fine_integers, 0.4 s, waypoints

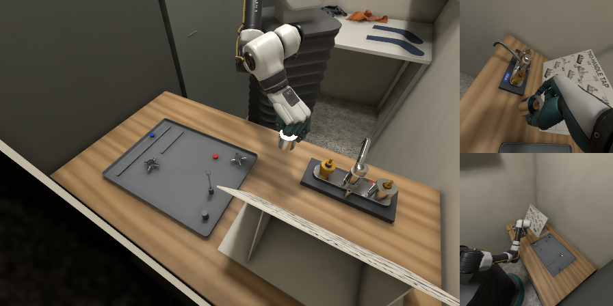R 547 -247 173, 0 0 -100, 85 53 0, 29, tips 15 16 124, 15 75 125, 6 45 63, -10 42 56, -22 42 51. Base. Camera 922 -487 589, -64 11 -76, 22 97 -4
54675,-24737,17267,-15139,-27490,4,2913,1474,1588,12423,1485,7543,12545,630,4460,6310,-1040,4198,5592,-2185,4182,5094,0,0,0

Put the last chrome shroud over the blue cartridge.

59694,-17186,17289,-8523,-30217,-3,1424,1524,2798,12246,1607,6311,12356,631,4467,6311,-1063,4219,5575,-2137,4184,5080,-2,-8,0
